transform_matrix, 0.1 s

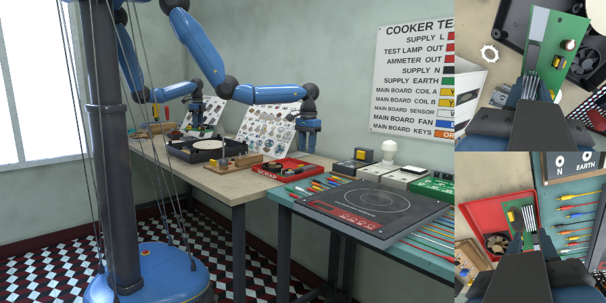R 402 -605 111, -1 -1 -100, -23 -97 1, 38. L 475 117 132, -1 0 -100, -100 -9 1, 32. Base. Camera -730 -1200 412, 72 65 -24, 67 -74 -2
right matrix: 0.973 -0.229 -0.011 0.402 -0.229 -0.973 -0.006 -0.605 -0.010 0.008 -1.000 0.111; gripper: 0.038
left matrix: 0.089 -0.996 -0.011 0.475 -0.996 -0.089 -0.001 0.117 0.000 0.011 -1.000 0.132; gripper: 0.032
base: 0.000 0.000 0.000

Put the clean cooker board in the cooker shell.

right matrix: 0.973 -0.229 -0.011 0.401 -0.229 -0.973 -0.005 -0.605 -0.009 0.007 -1.000 0.111
left matrix: -0.062 -0.998 -0.008 0.498 -0.998 0.062 -0.010 0.058 0.010 0.007 -1.000 0.132; gripper: 0.021
